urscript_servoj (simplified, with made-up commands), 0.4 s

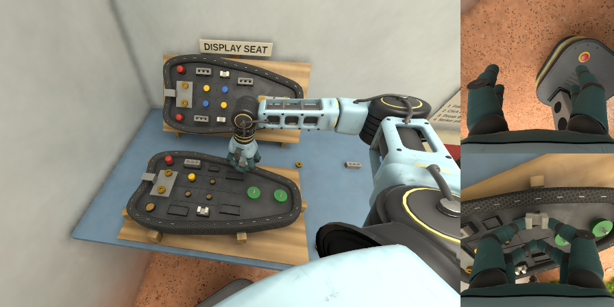R joints 74 62 -87 111 -101 83 13, 434 -256 935, -1 0 -100, -80 -59 1, 27, tips 19 -22 130, 19 21 131, -19 5 125, -19 -5 125. L joints -21 28 -41 51 -163 18 -30, 64 318 485, 0 0 -100, 48 -88 0, 112, tips 19 66 131, 19 -66 131, -19 -66 131, -19 66 131. Torso joints 756. Base. Head -29 50. Camera 119 -38 1452, 56 -31 -77, -48 -88 0
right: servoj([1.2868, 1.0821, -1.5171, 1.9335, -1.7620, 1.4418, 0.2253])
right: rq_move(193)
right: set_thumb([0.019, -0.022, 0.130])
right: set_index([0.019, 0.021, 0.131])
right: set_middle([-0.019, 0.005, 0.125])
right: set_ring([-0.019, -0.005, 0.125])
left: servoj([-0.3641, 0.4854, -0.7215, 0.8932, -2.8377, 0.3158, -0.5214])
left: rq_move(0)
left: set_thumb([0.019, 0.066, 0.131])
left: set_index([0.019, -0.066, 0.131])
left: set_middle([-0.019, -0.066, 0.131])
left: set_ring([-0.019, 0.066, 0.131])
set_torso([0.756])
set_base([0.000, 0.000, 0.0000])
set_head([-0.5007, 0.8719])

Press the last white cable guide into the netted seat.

right: servoj([1.3123, 0.7198, -1.5205, 1.6233, -1.7748, 1.4586, -0.0086])
right: rq_move(227)
right: set_thumb([0.019, -0.003, 0.123])
right: set_index([0.018, -0.012, 0.113])
right: set_middle([-0.019, -0.009, 0.117])
right: set_ring([-0.019, 0.009, 0.117])
left: servoj([-0.3659, 0.4845, -0.7192, 0.8940, -2.8419, 0.3151, -0.5197])
set_base([0.000, 0.000, -0.0001])
